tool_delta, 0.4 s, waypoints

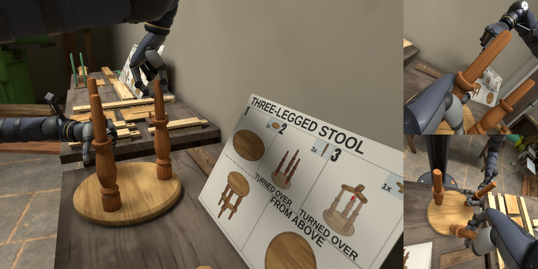R -113 163 704, 35 93 -9, -91 36 21, 18, tips 12 31 124, 24 61 125, 7 66 125, -9 40 58, -21 40 52. L -245 283 677, 52 12 -85, -85 16 -50, 36, tips -26 17 107, 20 -35 73, 6 -32 77, -8 -25 78, -19 -29 83. Base. Camera 437, -1 37 93, 100 2 0

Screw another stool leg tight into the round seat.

R498499501500539602485t508518494i499493498m499488496r499502498l500501499 L497501500500500500501t500500500i500499497m500499495r500500494l501499500 B500500500
